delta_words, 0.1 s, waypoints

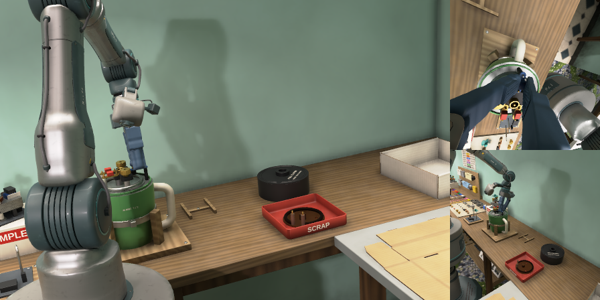R -261 467 1379, 10 96 -27, 33 -28 -90, 10. Camera 681, -3 31 95, 100 10 0

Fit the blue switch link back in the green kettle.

R right 0 tipaway 0 open 10
